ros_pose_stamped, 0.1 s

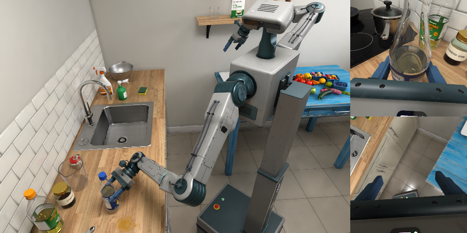R 438 -375 457, 50 5 -86, -18 -97 -16, 110. L 359 746 123, 6 94 -34, 100 -6 0, 65. Camera -320 962 1008, 57 -57 -59, -73 -68 -5
right_pose: {position: {x: 0.4383, y: -0.3749, z: 0.4569}, orientation: {x: -0.959, y: 0.107, z: -0.255, w: 0.054}}
right_gripper: {position: 0.1100}
left_pose: {position: {x: 0.3590, y: 0.7464, z: 0.1227}, orientation: {x: -0.597, y: -0.561, z: -0.417, w: 0.393}}
left_gripper: {position: 0.0655}

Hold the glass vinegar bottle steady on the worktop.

right_pose: {position: {x: 0.4529, y: -0.3694, z: 0.4417}, orientation: {x: -0.950, y: 0.141, z: -0.253, w: 0.122}}
left_pose: {position: {x: 0.3899, y: 0.6980, z: 0.1256}, orientation: {x: -0.639, y: -0.514, z: -0.446, w: 0.359}}
left_gripper: {position: 0.0554}
